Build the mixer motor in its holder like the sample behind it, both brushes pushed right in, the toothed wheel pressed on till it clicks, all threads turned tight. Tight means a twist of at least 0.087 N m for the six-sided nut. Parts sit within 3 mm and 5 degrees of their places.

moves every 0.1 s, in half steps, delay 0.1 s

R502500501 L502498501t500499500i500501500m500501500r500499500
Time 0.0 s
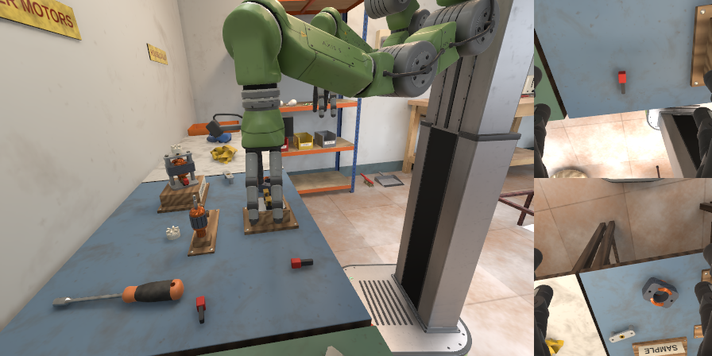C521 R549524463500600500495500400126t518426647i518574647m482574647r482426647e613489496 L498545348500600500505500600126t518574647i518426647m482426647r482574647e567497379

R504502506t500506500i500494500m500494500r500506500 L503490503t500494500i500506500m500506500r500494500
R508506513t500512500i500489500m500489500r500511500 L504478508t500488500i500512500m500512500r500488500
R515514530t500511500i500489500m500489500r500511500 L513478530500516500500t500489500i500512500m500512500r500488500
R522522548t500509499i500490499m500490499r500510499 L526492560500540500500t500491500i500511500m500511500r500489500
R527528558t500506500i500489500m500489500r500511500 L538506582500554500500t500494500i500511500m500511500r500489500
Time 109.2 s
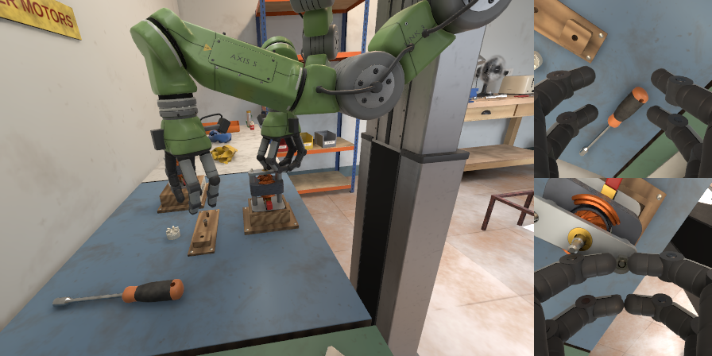C521 R508551393500600500581500559009t519487630i518512630m482509629r482492629e541511459 L464547352500600500562500422045t518530646i518469647m482470646r482530647e539502354

R509500511500418500500t500497500i500503500m500503500r500496500
R513500515500390500500m500504500r500496500
R510498517500382500500r500496501
R504498518500382500500
R500500518500382500500m500502501r500498501
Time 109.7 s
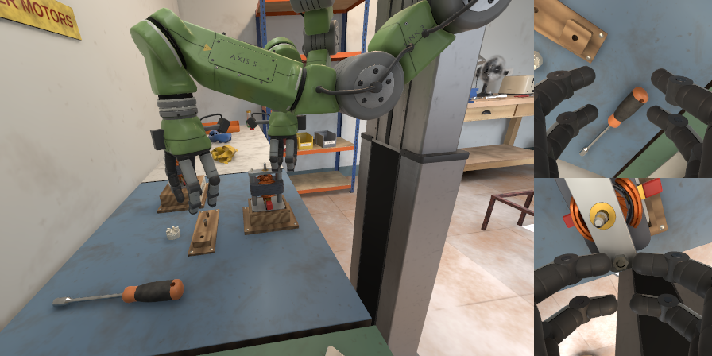C521 R510551397500600500500500600014t519484630i518515630m482513629r482487630e543506464 L464547352500600500562500422045t518530646i518469647m482470646r482530647e539502354

R496500518500382500500
R492500517498382500500t500502500i500499500m500500501r500500501
R491500513500392500500t500501500
R491498509500404500500t500504499i500495498m500496498r500504498
R493498505500434500500t500507497i500490495m500491495r500510495
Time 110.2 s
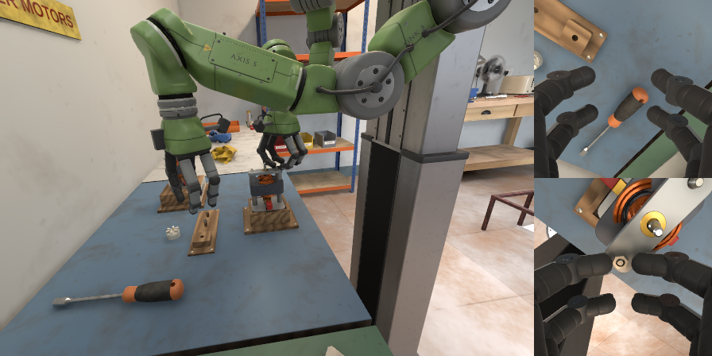C521 R508551401501600500414500551011t519486630i518513630m482513630r482487630e545500466 L464547352500600500562500422045t518530646i518469647m482470646r482530647e539502354

Rt500510495i500486492m500486492r500514492
R500500500i500489494m500489494
R502500500500500500500t500509496i500488494m500492497r500508497
hold
R500500500500502500500t500509495i500486493m500492496r500508496
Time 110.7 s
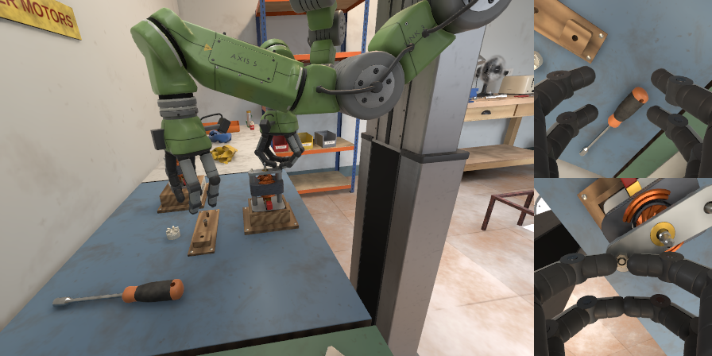C521 R507551401500600500409500540006t519489630i518511629m482506627r482494627e546500466 L464547352500600500562500422045t518530646i518469647m482470646r482530647e539502354

R504502496500536500500i500487493m500492496
R511502493500582500500t500508496i500488494m500493497r500506497
R513502489500610500500t499507496i500490495m500495497r500505497
R511502485502618500500t499506497i500491496m500496498r500504498
R508502483502620500500t500505497i500493497m500498499r500502499
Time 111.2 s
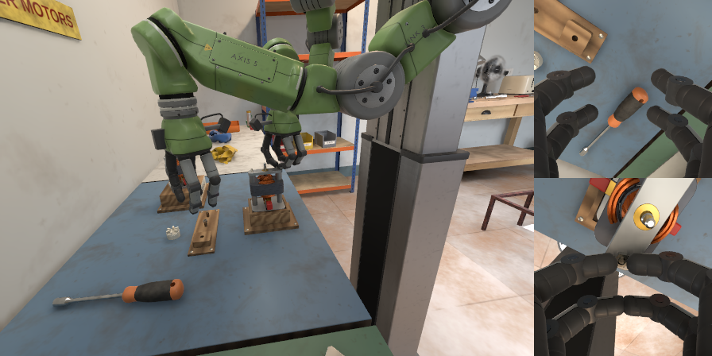C521 R509551399500600500458500591006t518489630i518511630m482506628r482494628e544504466 L464547352500600500562500422045t518530646i518469647m482470646r482530647e539502354

R504502482500620500500t500504497i500494497m500499499r500501499
R500502482500620500500t500503498i500495498m500499500
R496502484500618498500m500499500r500501500
R493502487500604498500t500504498i500494497r500502499
R491502491500586500500m500498499
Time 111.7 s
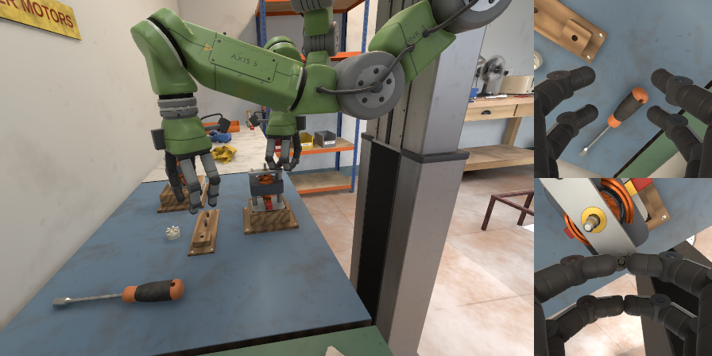C521 R509551394500600500559500581006t518489630i518511630m482507628r482493628e541509461 L464547352500600500562500422045t518530646i518469647m482470646r482530647e539502354

R492502495500560500500t500502499i500497499m500499499r500501499
R496502498500534500500t500499500i500499500m500500499r500499500
R498502500500516500500i500501500m500501500
Rt500498500i500502500m500502500r500498500
Rt500497500i500503500m500503500r500497500
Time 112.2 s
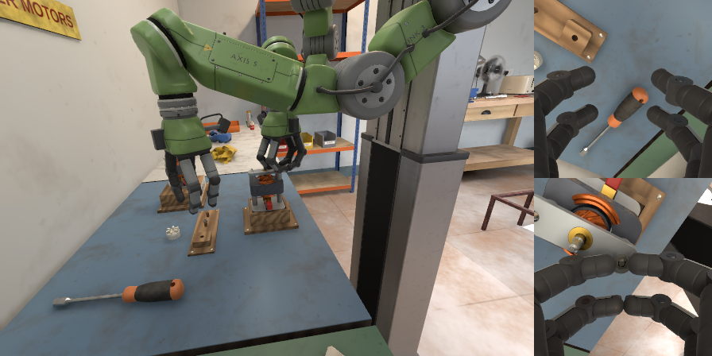C521 R508551393500600500581500559008t518487630i518512630m482508628r482492628e541511459 L464547352500600500562500422045t518530646i518469647m482470646r482530647e539502354

Rt500496500i500503500m500504500r500497500
Rt500498500m500503500
R506500505498466500500m500504501r500496501
R511500511498418500500m500503502r500496502
R513500515500390500500i500501501m500503502
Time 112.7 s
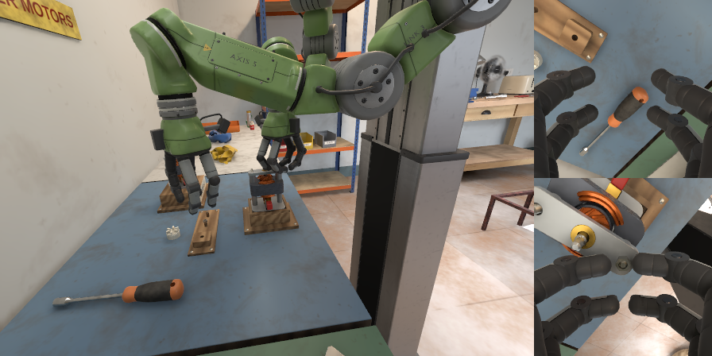C521 R509552394500600500561500579014t518484630i518515630m482513629r482487629e541510461 L464547352500600500562500422045t518530646i518469647m482470646r482530647e539502354

R510498517500382500500r500498501
R506498519500382500500
R500500520500384500500t500502501i500499500m500500501r500501501
R497500516500392500500t500501500r500501500
R495500512500406500500t500503499i500495498m500496498r500504498
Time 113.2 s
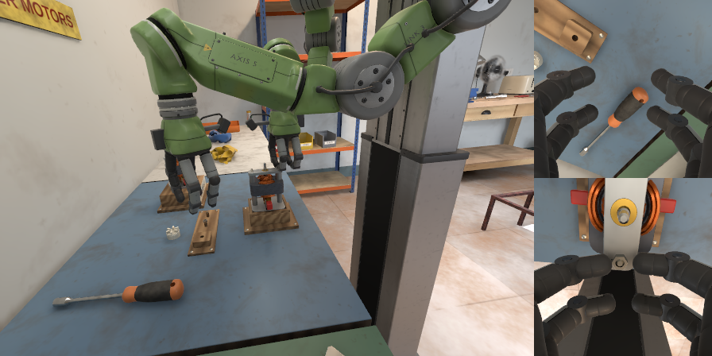C521 R509551399501600500459500591013t518486631i518515631m482514631r482486631e544504465 L464547352500600500562500422045t518530646i518469647m482470646r482530647e539502354

R495500508500438500500t500507497i500490495m500490495r500510495
R500498504498474500500t500510495i500486492m500486492r500514492
Rr500511494
R502500502t500508496i500488494m500492496r500508496
hold
Rt500509495m500491496
R504502496502534500500r500508496
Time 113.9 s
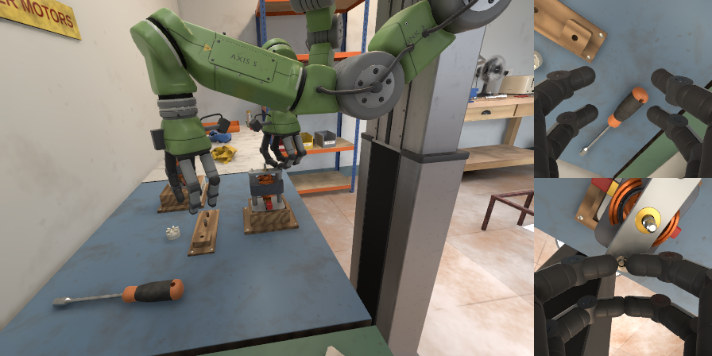C521 R509551400501600500436501577005t518489630i518510629m482507627r482494627e545502466 L464547352500600500562500422045t518530646i518469647m482470646r482530647e539502354

R509502491502582500500t501508495i500489494m500493496r500507496
R507502485500612500500t501507496i500490495m500494497r500506497
R506502482500618500500t500506497i500491496m500495498r500505498
R500502482500618500500i500492496m500496498r500504498
R496502484500618500500t500505497i500493496m500497498r500503498
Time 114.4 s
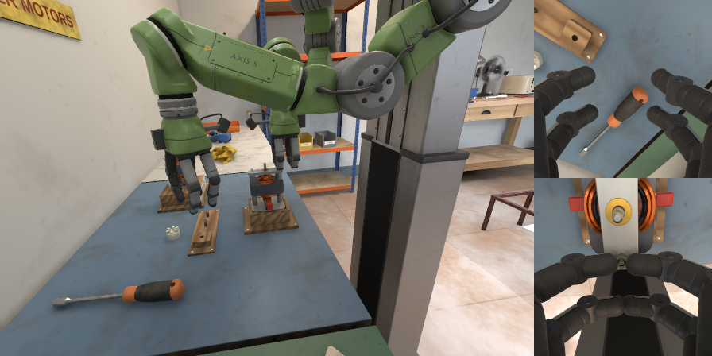C521 R510551396500600500513500599005t518489630i518510629m482506628r482494628e542507463 L464547352500600500562500422045t518530646i518469647m482470646r482530647e539502354

R493502487500606500500t500504498i500494497m500498499r500502499
R493502491500586500500i500495498
R494502495500560500500t500502499i500498499m500499500r500501500
R496502498500534500500t500499500i500500501m500499500r500501500
R498502500500516498500i500501500m500501500r500499500
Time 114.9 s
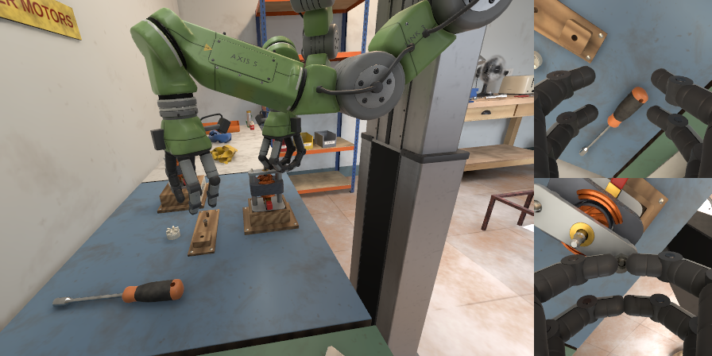C521 R508551393500600500578500562005t518489630i518510629m482507628r482494628e541511459 L464547352500600500562500422045t518530646i518469647m482470646r482530647e539502354

Rt500498500i500502500m500502499r500498499
R504500504498468500500t500497500i500503500m500503499r500497499
R511500509498418500500t500496500i500504500m500503500r500497500
R513500515500390500500t500498500
R510498517500384502500i500501500m500504501r500496501
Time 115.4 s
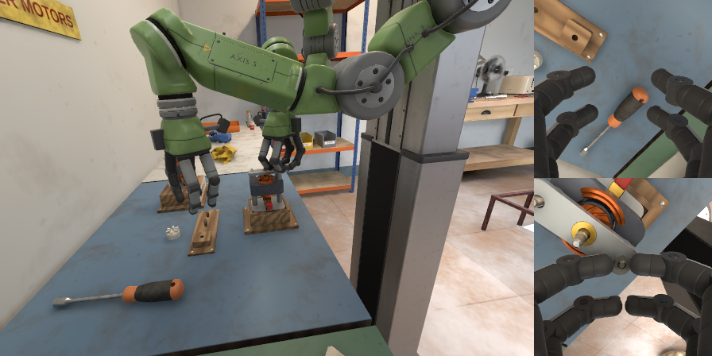C521 R509552394501600500552500585013t518485630i518514629m482510628r482490628e542509462 L464547352500600500562500422045t518530646i518469647m482470646r482530647e539502354

R504498518500382502500i500501501m500504502r500496502
R500500518500382500500t500500501m500504502r500496502
R496500518500382500500
R492500517500384500500t500502500m500500501r500500501
R491500513500392500500t500505500i500495501m500496501r500504501
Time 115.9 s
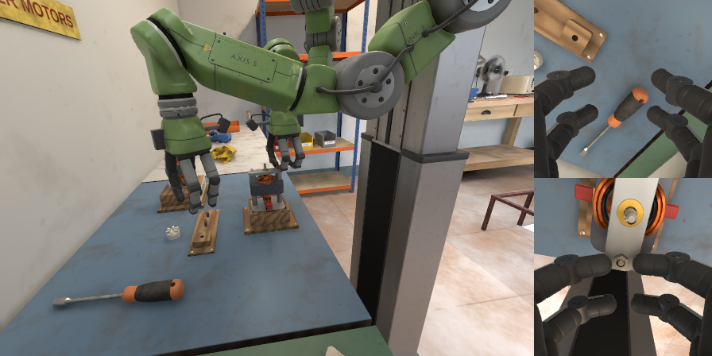C521 R509551399500600500448500585014t518485631i518515630m482514630r482486630e545503466 L464547352500600500562500422045t518530646i518469647m482470646r482530647e539502354

R489498509500404500500t500505500i500495500
R493498505500434500500t500501500i500499500m500499500r500501500
R498500504500472500500t500503498i500496497m500496497r500504497
Rt500506495i500491493m500491493r500509493
Rt500508494i500488492m500488492r500512492
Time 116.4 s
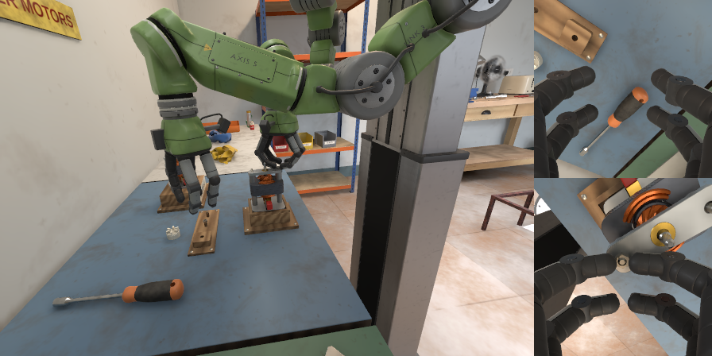C521 R507551401501600500409500541006t518489630i518511630m482510629r482490629e546500466 L464547352500600500562500422045t518530646i518469647m482470646r482530647e539502354

Rt500507495i500490494r500508495
R502500500500502500500t500509495i500488494m500491496r500509496
R506500497500536500500
R511500493500582500500
R513500489500610500500t500508496i500488494m500492496r500508496
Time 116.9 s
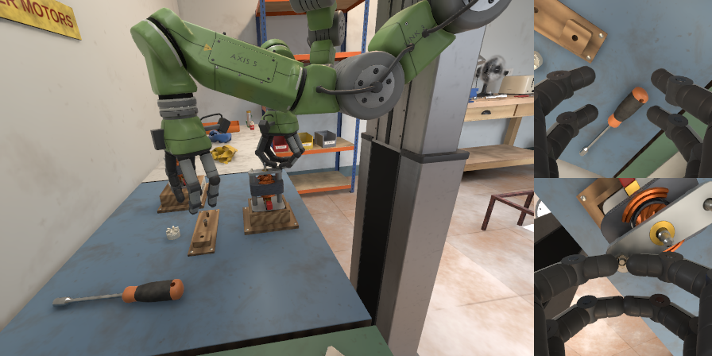C521 R508551401500600500418500557005t518490630i518510629m482506628r482494628e545501466 L464547352500600500562500422045t518530646i518469647m482470646r482530647e539502354

R511500485500618500500t500507497i500491496m500494497r500506497
R508500483500618500500t500506497i500493497m500496498r500504498
R504502482500618500500t500504498i500495498m500498499r500502499
R500502484500618500500t500503498i500497498m500499500r500500501
R496502484500618500500t500502499i500498499m500501501r500499501
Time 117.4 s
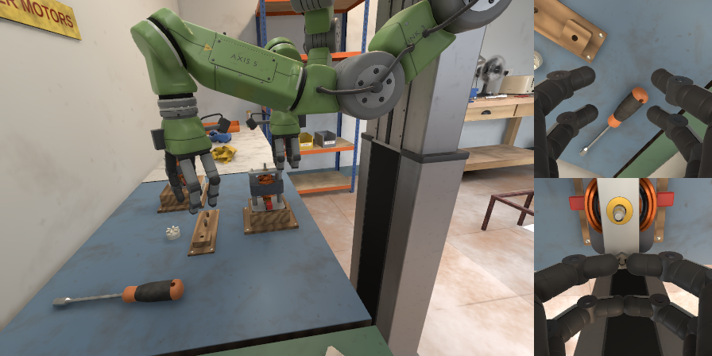C521 R510551396500600500513500599005t518490630i518510630m482506628r482494628e542508463 L464547352500600500562500422045t518530646i518469647m482470646r482530647e539502354

R493502487500604498500t500502499i500499500m500501501r500499501
R493500491500584498500t500501499i500499500r500499500
R494500495500558500500t500501500
R496502500500536500500t500499500i500500499r500501500
R498502502500516500500i500501500r500499500
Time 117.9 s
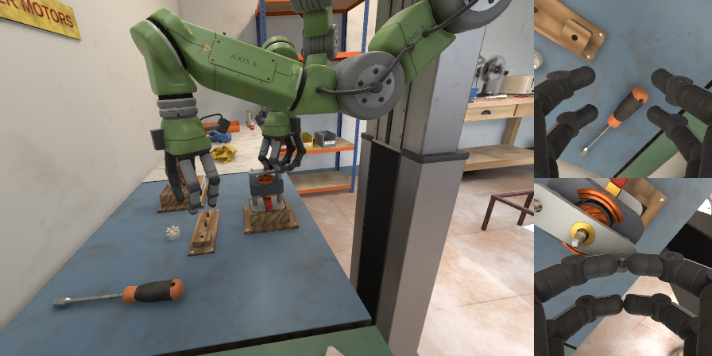C521 R508551393500600500578500562006t518489630i518511630m482508629r482492629e541511459 L464547352500600500562500422045t518530646i518469647m482470646r482530647e539502354

R500500502t500498500i500502500m500502500
R502500500500500500500t500497500i500503500m500503500r500497500
R502500500t500496500i500504500m500504500r500496500
Ri500502500
R502498502498490500500t500499500m500504500r500496500
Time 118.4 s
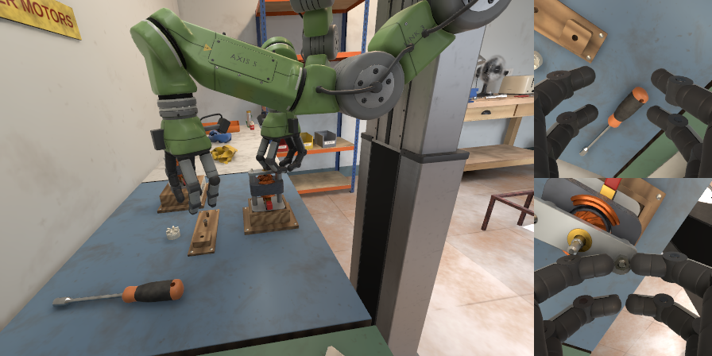C521 R508552393500600500581500558013t518485630i518514630m482511629r482489629e541511459 L464547352500600500562500422045t518530646i518469647m482470646r482530647e539502354

R507498507498446500500i500500501m500504501r500497501
R513500511500404500500r500497501
R513500515500386502500
R508498519500382500500
R504498520500382500500
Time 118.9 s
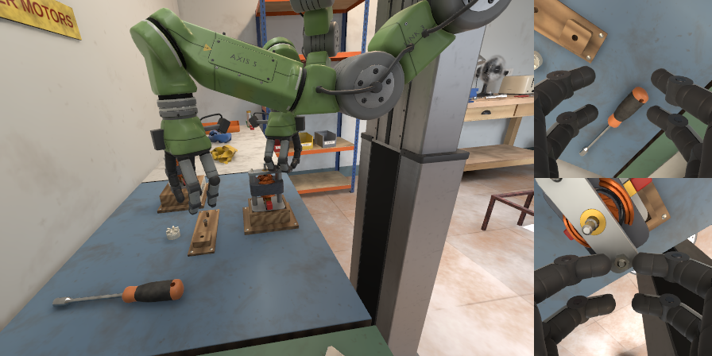C521 R510551396500600500524500597014t518484630i518515630m482515630r482485630e543507463 L464547352500600500562500422045t518530646i518469647m482470646r482530647e539502354

R498500518500384500500
R494500518500382500500
R493500515500384500500t500504500i500497500m500497500r500503500
R491500511500396500500t500506500i500495500m500495500r500504500
R491500507500414500500r500504500
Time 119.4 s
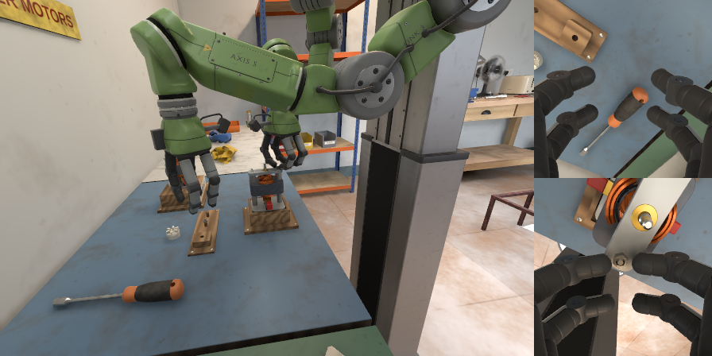C521 R508551400501600500426500567011t518486630i518514631m482514630r482486630e545501466 L464547352500600500562500422045t518530646i518469647m482470646r482530647e539502354

R494498503500450500500t500500499i500498499m500499499r500501499
Rt500502497i500495496m500497497r500504497
Rm500496497r500504497
Rt500503499i500496498m500496499r500504499
R502500500i500496499
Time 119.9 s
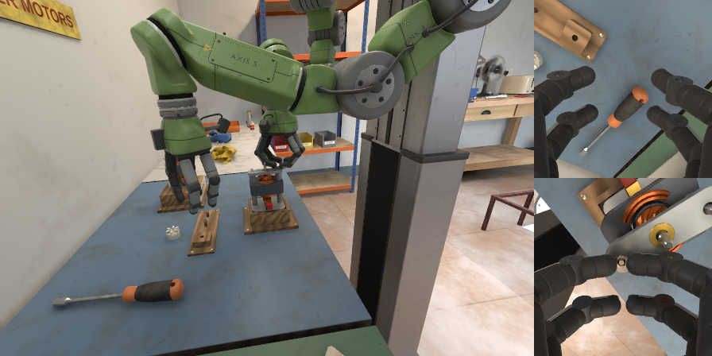C521 R507551401501600501409500541006t518488629i518510629m482508628r482492628e545500466 L464547352500600500562500422045t518530646i518469647m482470646r482530647e539502354

R504500500500512500500t500504500i500495499m500498500r500502500
R508500497500554500500t500505499i500493498m500497499r500503499
R513502491500596500500t500506498i500492497m500496498r500504498
R513502487500614500500t500507497i500491496m500495498r500505498
R511502485500618500500t500507496i500490494m500495497r500506497
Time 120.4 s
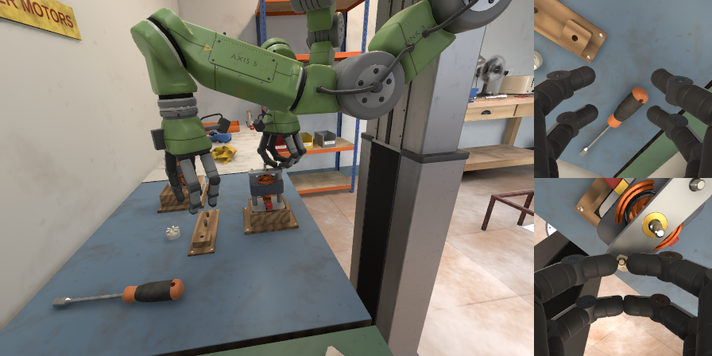C521 R509551399501600500438500578005t518489630i518511630m482506628r482493628e544503466 L464547352500600500562500422045t518530646i518469647m482470646r482530647e539502354

R507502485500620500500i500490495m500496498r500504498
R502502482500620500500t500505497i500493496m500498499r500502499
R498502484500620498500t500504498i500495497m500499500r500501500
R495502485500616498500t500503499i500496498m500501501r500499501
R493502489500598500500i500497499
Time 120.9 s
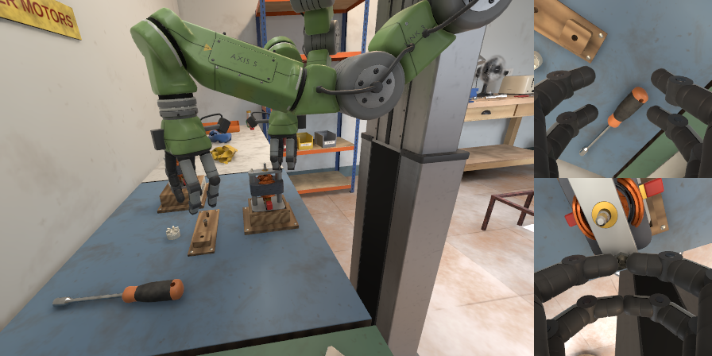C521 R509551395500600499542501591005t518489630i518510630m482506629r482493628e542509461 L464547352500600500562500422045t518530646i518469647m482470646r482530647e539502354

R493502493500574500500t500502499i500498499
R496502496500548500500t500501500i500499500
R498502500500528500500t500499500i500501500
Rt500498500m500501499r500499499
R502502502500492498500t500497500i500502500m500502500r500498500
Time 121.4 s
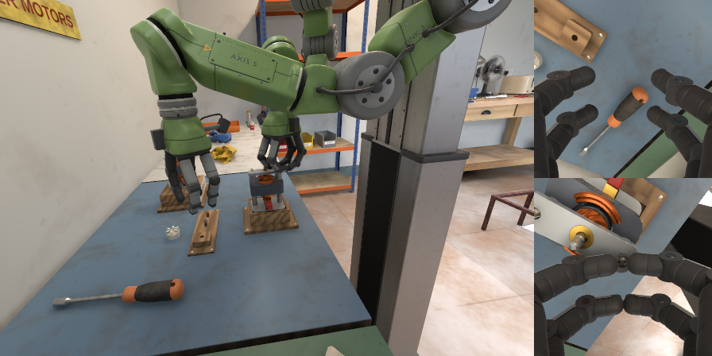C521 R508551393499600499581501559006t518489630i518511630m482507629r482492629e541511459 L464547352500600500562500422045t518530646i518469647m482470646r482530647e539502354

R507502507500448500500t500497500i500503500m500503500r500497500
R511500511500406500500t500496500i500504500m500504500r500496500
R513500515500386500500t500498500i500503500m500504500r500496500
R508498519500382500500m500504501r500496501
R504498520500382500500m500503501
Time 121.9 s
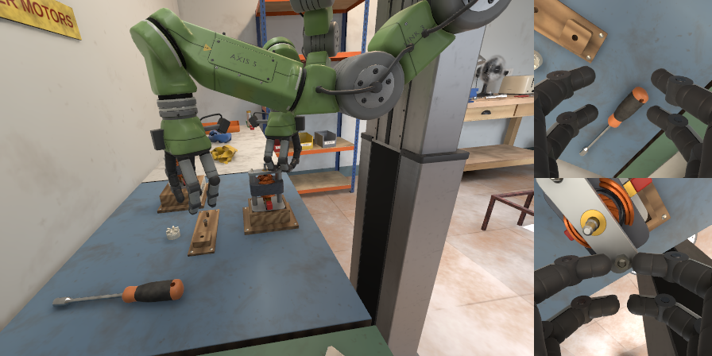C521 R510551396500600500524500597015t518484630i518515630m482512629r482488629e543507463 L464547352500600500562500422045t518530646i518469647m482470646r482530647e539502354

R498500518500382500500m500503501r500498501
R494500518500382500500m500502501
R493498515498386500500t500505500i500497500m500498501r500502501
R491500511500396500500t500506500i500495500m500496501r500504501
R491500507500414500500
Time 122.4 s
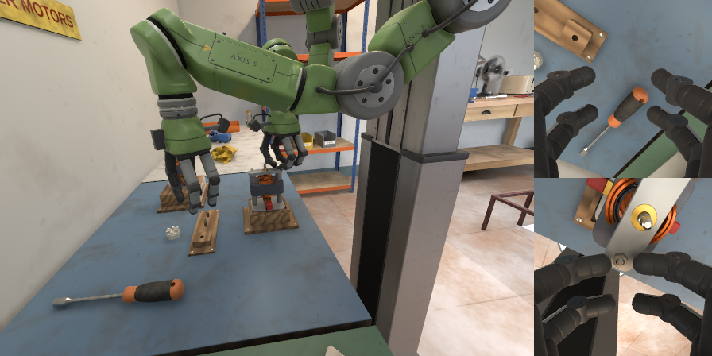C521 R508551400501600500426501567011t518487631i518514630m482514631r482487630e545501466 L464547352500600500562500422045t518530646i518469647m482470646r482530647e539502354

R496500504500450500500t500500499i500499499m500499499r500501499
R498500502t500502497i500495496m500495496r500505496
Rt500506495i500490493m500490493r500509493
Ri500490494r500509494
Rt500508497i500490496m500493497r500507497
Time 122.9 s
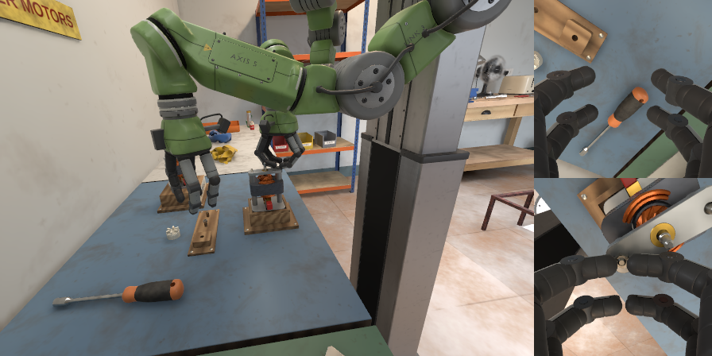C521 R507551401501600500409501541006t518489629i518511629m482506627r482494626e545500466 L464547352500600500562500422045t518530646i518469647m482470646r482530647e539502354

R502500500500512500500t501506498i500492497m500496499r500504499
R508500497500554500500t501504499i500495499m500499501r500501501
R513500491500596500500t500504498i500494498m500498500r500502500
R513500487500614500500t500505497i500494497m500497499r500503499
R509502485500618500500t500506497i500492496m500496498r500504498
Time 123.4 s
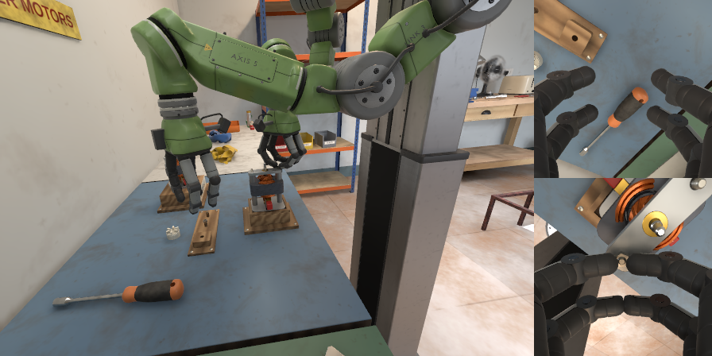C521 R509551400501600500438501579005t518489630i518510630m482507628r482493628e545503466 L464547352500600500562500422045t518530646i518469647m482470646r482530647e539502354

R506502482500618500500i500493497r500504499
R502502482500618500500t500505498i500494497m500497499r500503499
R498502484500618498500i500495498m500498499r500502499
R493502485500614498500t500503499i500496499m500499500r500501500
R493502489500598500500i500497499m500500501r500499500
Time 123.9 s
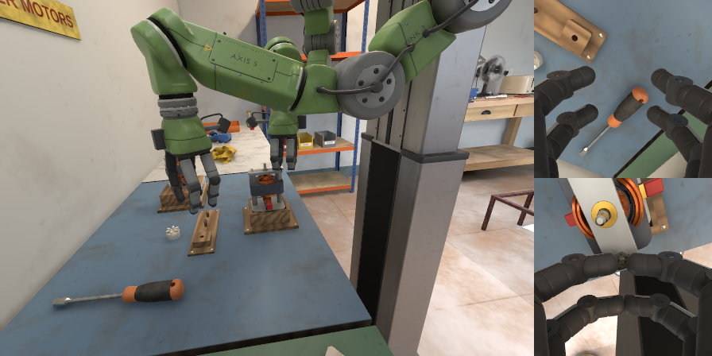C521 R509551395500600499542501591005t519490630i518510630m482506629r482494628e542509461 L464547352500600500562500422045t518530646i518469647m482470646r482530647e539502354

R493502493500576500500t500502499i500498499
R494502497500548498500t500501500i500499500m500500499r500501500
R498502500500526498500t500499500i500501500m500500499r500501500
R500502502500510500500t500498500i500501500m500501499r500499500
Rt500497500i500502500m500502500
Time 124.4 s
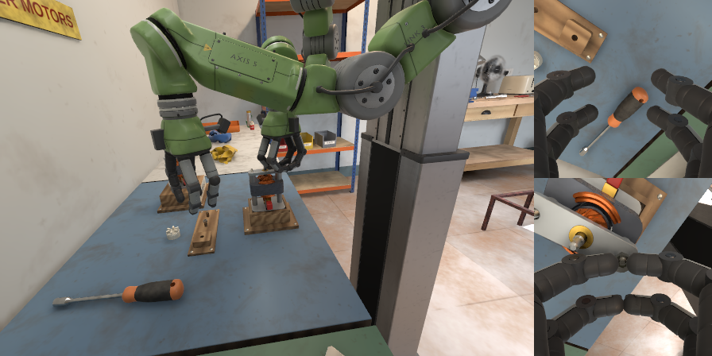C521 R508551393500600499581500559006t519489630i518511630m482507629r482493629e541511459 L464547352500600500562500422045t518530646i518469647m482470646r482530647e539502354

R502500502500500500500t500497500i500503500m500503500r500497500
Rt500496500i500504500m500504500r500496500
Rt500498500i500502500m500504500r500495500
R502500500500496500500i500501500m500504501r500495501
R506500505500460500500i500501500m500503501
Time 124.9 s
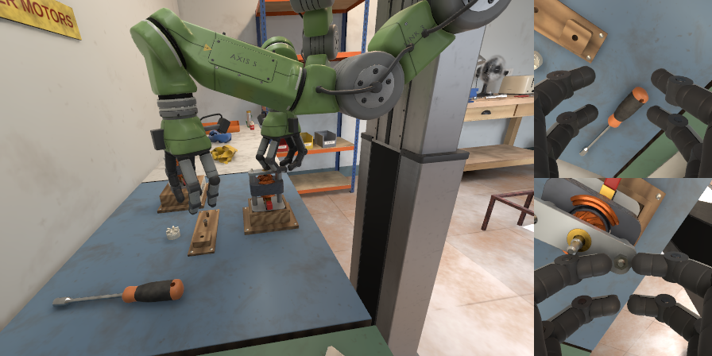C521 R508551393500600500581500559014t519485630i518514630m482512629r482488629e541511459 L464547352500600500562500422045t518530646i518469647m482470646r482530647e539502354

R509500509500414500500m500503501r500498501
R511500515500390500500m500502501
R510500517500384500500r500499501
R506500519500382500500
R500500518500382502500
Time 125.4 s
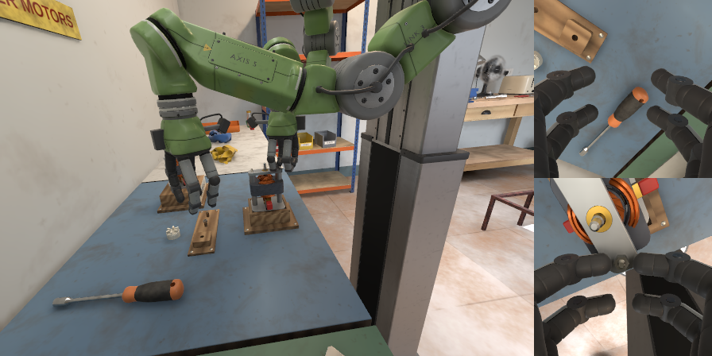C521 R510552396501600500509500600015t519485630i518515630m482515630r482485630e543506464 L464547352500600500562500422045t518530646i518469647m482470646r482530647e539502354

R496500518500382502500
R492498517500382500500t500502500i500499500m500499500r500502500
R491500513500392500500t500505500i500496500m500495500r500505500
R489500509500406500500
R493500505500440500500t500501500i500498500m500499500r500501500
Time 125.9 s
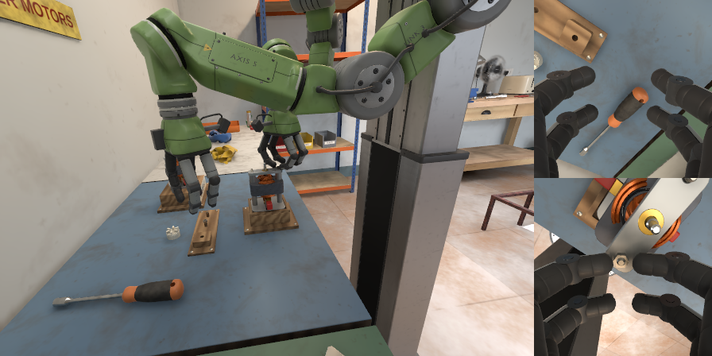C521 R508552400500600500418500557010t519488630i518513630m482513630r482488631e545500466 L464547352500600500562500422045t518530646i518469647m482470646r482530647e539502354

R498500502500476500500t500500499i500498499m500499499r500502498
Rt500503497i500494496m500494496r500507495
Rt500507495i500489493m500489493r500512492
Rt500506496r500509494
R502498500500504500500t500508497i500489495m500492497r500508497
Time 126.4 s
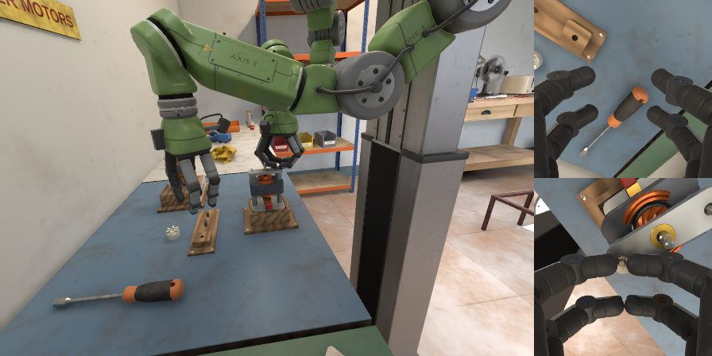C521 R507552401500600500409500541005t519489629i518510629m482507627r482495626e546500466 L464547352500600500562500422045t518530646i518469647m482470646r482530647e539502354

R506498497500540500500t500508496i500488494m500492496r500508497
R513500493500586500500t500509496m500491496
R513500489500610500500m500492496
R511500485500616500500t500507497i500490495m500494497r500505498
R507500485500618500500t500505498i500492497m500496499r500503499
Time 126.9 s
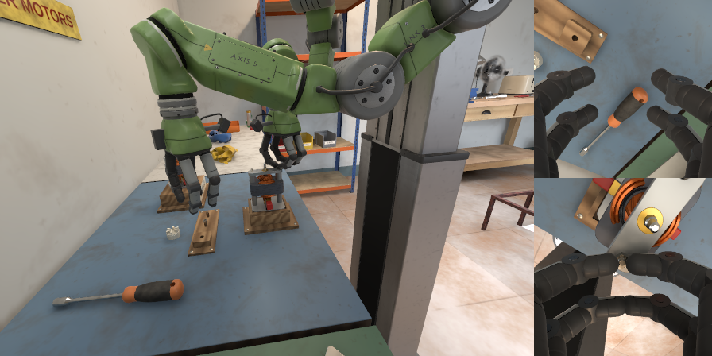C521 R509551399500600500451500587005t519490630i518510630m482506628r482495627e544504465 L464547352500600500562500422045t518530646i518469647m482470646r482530647e539502354

R504502482500618500500t500504498i500494497m500498499r500501500
R500502482500618500500t500503499i500496498m500499500r500500501
R496502484500618500500t500502499i500497499m500501500r500500501
R493502487500602498500i500498499r500499501
R493502491500582498500t500501499m500501500
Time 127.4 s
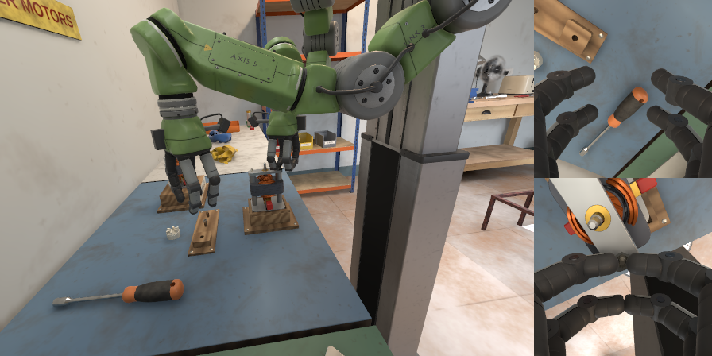C521 R509551394499600500554500584005t519490630i518511630m482508629r482494629e541510461 L464547352500600500562500422045t518530646i518469647m482470646r482530647e539502354

R494502495500556500500t500501500i500499500m500499500
R496500500500532500500t500499500i500500501m500499500
R498500502500514500500i500501500m500501500
R500502502500502500500t500498500i500502500m500502500r500498500
R506502505500462500500t500497501i500503500m500503500r500497500
